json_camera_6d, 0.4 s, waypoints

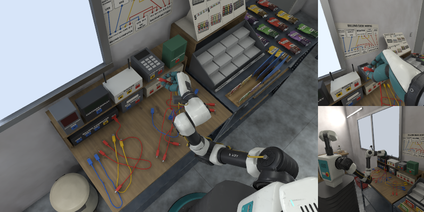R 24 -106 961, -68 -14 72, 27 -96 7, 1, tips 16 34 124, 16 56 125, 7 45 63, -10 43 56, -22 42 51. Base. Camera 1967, 5 -50 -86
{"arm": {"position": [0.024, -0.106, 0.961], "rotation": [-0.679, -0.238, -0.695, 0.266, -0.961, 0.070], "gripper": 0.001, "thumb": [0.016, 0.034, 0.124], "index": [0.016, 0.056, 0.125], "middle": [0.007, 0.045, 0.063], "ring": [-0.010, 0.043, 0.056], "little": [-0.022, 0.042, 0.051]}, "base": [0.000, 0.000, 0.000]}

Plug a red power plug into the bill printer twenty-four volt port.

{"arm": {"position": [0.062, -0.173, 0.891], "rotation": [-0.590, -0.330, -0.737, 0.489, -0.873, 0.000], "gripper": 0.000, "thumb": [0.019, 0.059, 0.114], "index": [0.021, 0.031, 0.113], "middle": [0.007, 0.045, 0.063], "ring": [-0.010, 0.043, 0.056], "little": [-0.021, 0.042, 0.051]}, "base": [0.000, 0.000, 0.000]}
